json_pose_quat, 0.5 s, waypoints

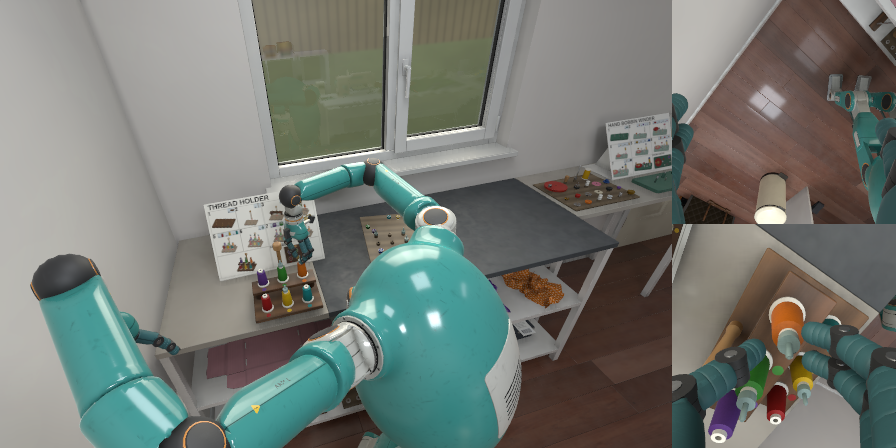R 480 -99 159, 0 1 -100, -100 5 0, 25, tips 0 -22 145, 12 20 147, -12 20 147. L 316 484 358, 0 0 -100, 0 -100 0, 126, tips 0 75 145, 12 -74 147, -12 -74 147. Base. Camera -195 528 892, 52 -65 -56, -80 -60 -6
{"right": {"position": [0.480, -0.099, 0.159], "rotation": [0.002, -0.688, 0.726, 0.003], "gripper": 0.025, "thumb": [0.000, -0.022, 0.145], "index": [0.012, 0.020, 0.147], "middle": [-0.012, 0.020, 0.147]}, "left": {"position": [0.316, 0.484, 0.358], "rotation": [0.001, 1.000, 0.000, 0.000], "gripper": 0.126, "thumb": [0.000, 0.075, 0.145], "index": [0.012, -0.074, 0.147], "middle": [-0.012, -0.074, 0.147]}, "base": [0.000, 0.000, 0.000]}

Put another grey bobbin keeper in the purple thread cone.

{"right": {"position": [0.476, -0.110, 0.193], "rotation": [0.002, -0.678, 0.735, 0.003], "gripper": 0.029, "thumb": [0.000, -0.024, 0.145], "index": [0.012, 0.022, 0.147], "middle": [-0.012, 0.022, 0.146]}}
